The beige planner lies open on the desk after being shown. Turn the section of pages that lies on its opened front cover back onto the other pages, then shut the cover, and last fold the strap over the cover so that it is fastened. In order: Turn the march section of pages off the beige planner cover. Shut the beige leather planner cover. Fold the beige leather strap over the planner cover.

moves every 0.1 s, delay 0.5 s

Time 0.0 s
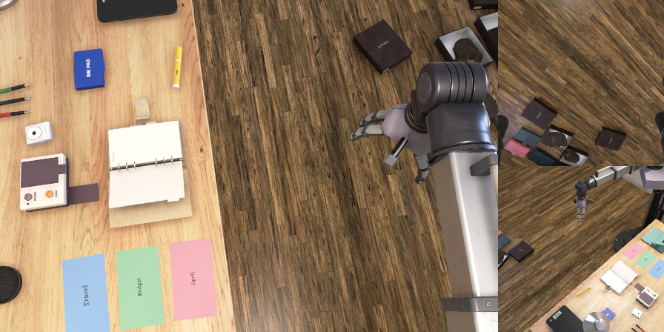C573 R571689317500600500419500559126t518426647i518574647m482574647r482426647e571627292

hold
R489500501500500503500t500506500i500494500m500494500r500506500
R473500501501501507500t500512500i500489500m500489500r500511500
R458499501501502510500t500511500i500489500m500489500r500511500
R450497501501502513500t500509499i500490499m500490499r500510499
R448496500500502514500t500506500i500489500m500489500r500511500
R447494499500502514500t500505500i500489500m500489500r500511500
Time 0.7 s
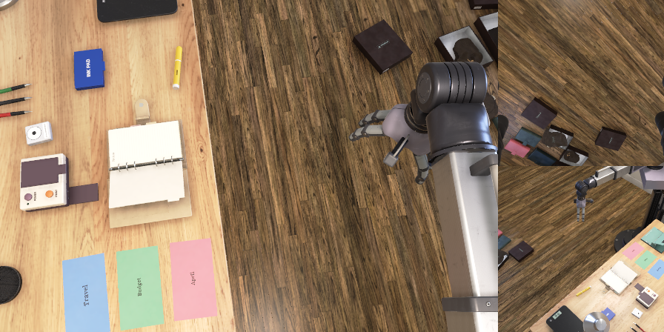C573 R569689318499600500419499559126t518428647i518572647m482572647r482428647e570627292

R447493498499502514500t500505500i500488500m500488500r500512500
R447491496499502515500t500507500i500489500m500489500r500511500
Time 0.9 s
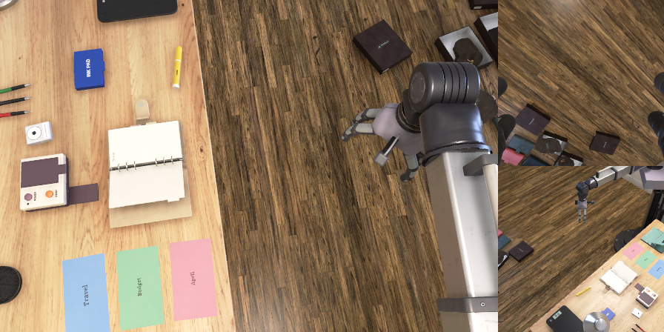C573 R560688318492600501421493560110t518437647i518563647m482563647r482437647e566627292

R449490495498502515500t500508500i500489500m500489500r500511500
R448488494498502515500t500508500i500488500m500488500r500512500
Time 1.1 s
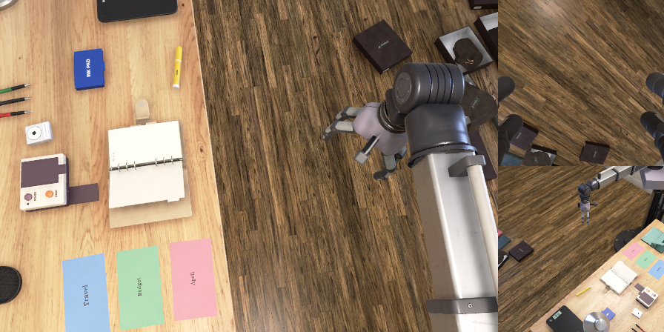C573 R549688318481598501423485562100t518442647i518557647m482557647r482443647e562627292

R448487494497502514500t500509500i500488500m500488500r500512500
R449486493497502515500t500509500i500488500m500488500r500512500
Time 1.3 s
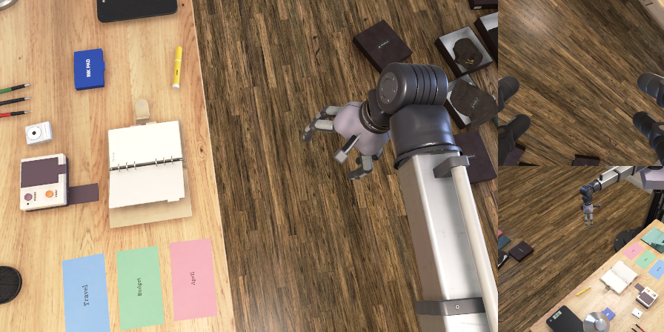C573 R537686317472596501426477563089t518445647i518550647m482550647r482450647e557627292

R449484491496501515500t500509500i500495500m500495500r500506500
R451482490496501515500t500511500i500494500m500494500r500506500
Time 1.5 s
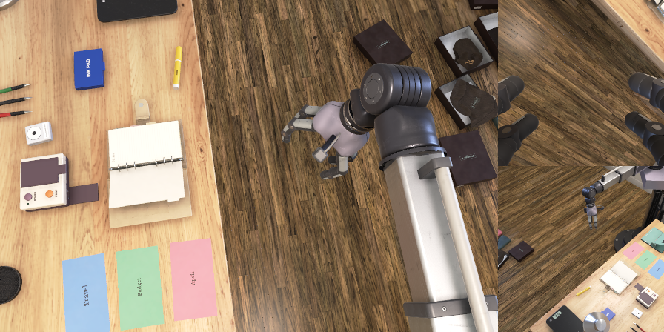C573 R525684316462592500429470564078t518450647i518543647m482543647r482457647e552627291

R452480489495502514500t500512500
R453479488494502514500t500503500i500494499m500494499r500506499
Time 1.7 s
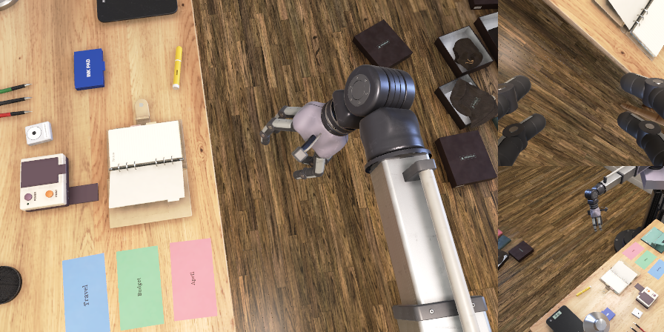C573 R517682315455589500433466565068t518454647i518538647m482538647r482462647e550627291

R453478487494501515500t500510497i500481495m500481495r500518495
R454477487493501515500t500502500i500499500m500499500r500501500
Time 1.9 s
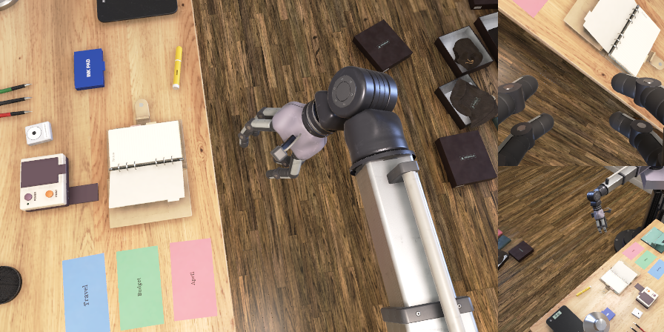C573 R503678313443582497439460568054t518461647i518530647m482530647r482470647e542627290

R456477486493501514500t500509498i500492498m500492498r500508498
R462478487493501513500t500499501i500509502m500509502r500492502
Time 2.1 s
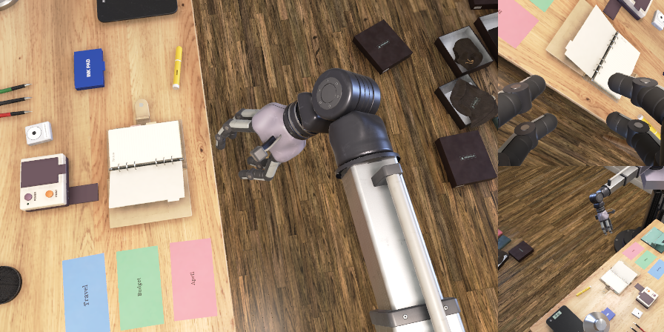C573 R492674310435576495444456570044t518469647i518528647m482528647r482472647e537627289

R467480488494501512500t500499501
R474483490495501510500
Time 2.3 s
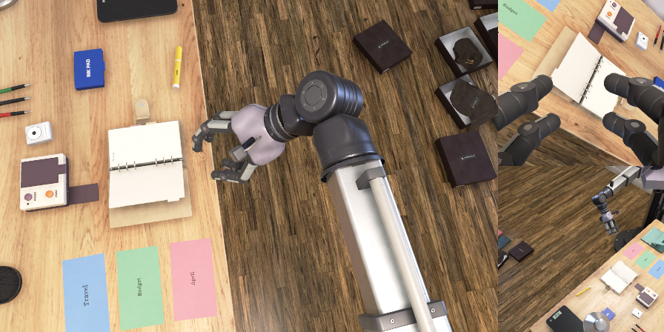C573 R482669307427568493449454573035t518471646i518522646m482522646r482478645e532627288

R483488493496500506500
R492493497498500503500
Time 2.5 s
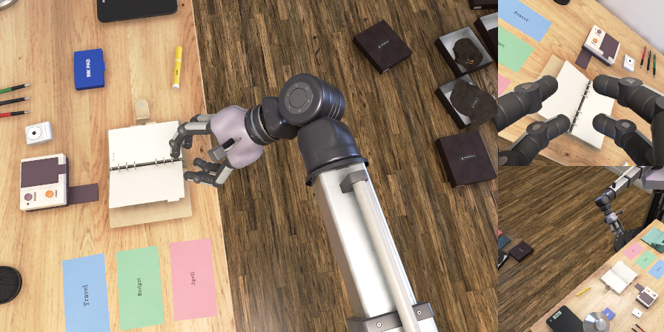C573 R472664304421560490455453576028t518475646i518519645m482519645r482481645e527627286

Rr500499500
R501499500
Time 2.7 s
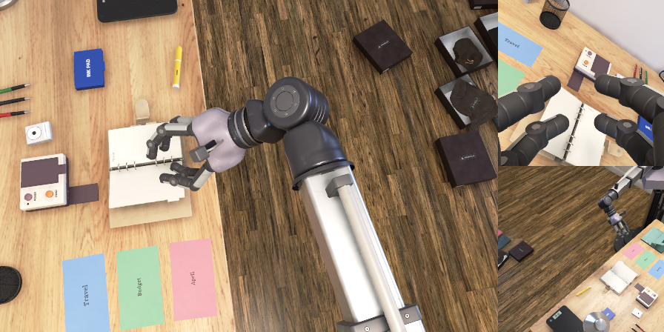C573 R464659302416553488459453578032t518475646i518523646m482523646r482478646e523627285

hold
R501501500
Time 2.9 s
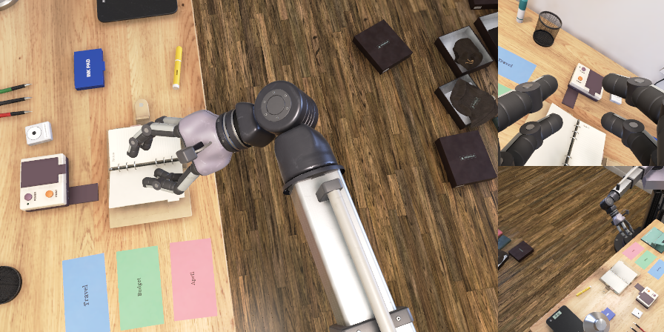C573 R460657300413548486462453580036t518474647i518526646m482526646r482475646e521627284

R500505500e500504500
R500510500e500509500
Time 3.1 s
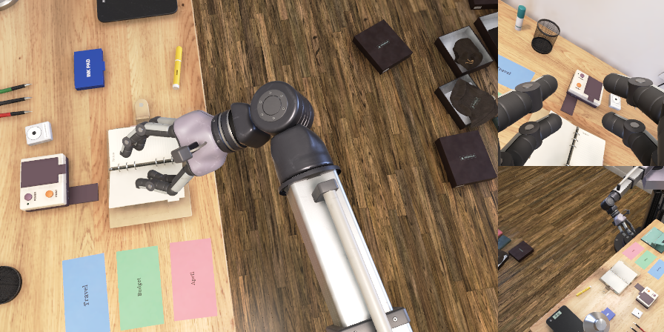C573 R459656300413547486462453580036t518474647i518526647m482526647r482475646e521627284

R500514500e500514500
R500518500e500518500
R500523500e499521500
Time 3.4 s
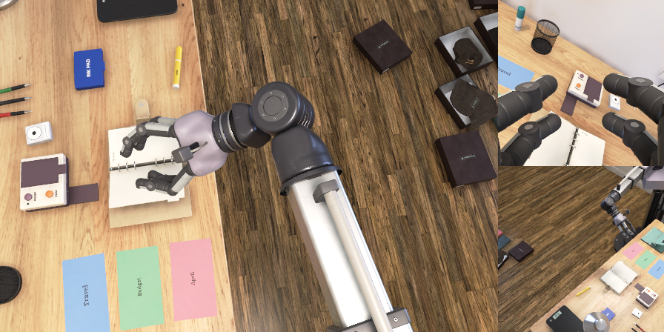C573 R460656300413547486462453580036t518474647i518526647m482526647r482474646e521627284

R500527500e499522500
R500528500e498522500
